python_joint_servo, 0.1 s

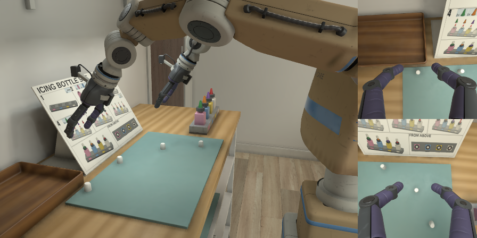R joints 124 4 -129 87 -52 1 -96, 562 -126 185, 54 -1 -84, -1 -100 0, 51, tips 0 -34 146, 0 34 147. L joints 111 4 -124 49 -53 10 -128, 663 191 184, 54 0 -84, 0 -100 0, 51, tips 0 34 146, 0 -34 146. Torso joints 464. Base. Camera 222 761 425, 28 -91 -30, -95 -30 0
right.servo_j([2.172, 0.065, -2.244, 1.519, -0.902, 0.025, -1.672])
right.gripper.move(0.051)
right.move_thumb(0.000, -0.034, 0.146)
right.move_index(0.000, 0.034, 0.147)
left.servo_j([1.929, 0.075, -2.167, 0.855, -0.932, 0.180, -2.228])
left.gripper.move(0.051)
left.move_thumb(0.000, 0.034, 0.146)
left.move_index(0.000, -0.034, 0.146)
torso.move(0.464)
base.move(0.000, 0.000, 0.000)

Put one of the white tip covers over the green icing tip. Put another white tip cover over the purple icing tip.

right.servo_j([2.159, 0.061, -2.247, 1.519, -0.897, 0.012, -1.669])
right.gripper.move(0.049)
right.move_thumb(0.000, -0.032, 0.146)
right.move_index(0.000, 0.032, 0.147)
left.servo_j([1.919, 0.082, -2.167, 0.866, -0.923, 0.166, -2.224])
left.gripper.move(0.050)
left.move_thumb(0.000, 0.033, 0.146)
left.move_index(0.000, -0.032, 0.146)
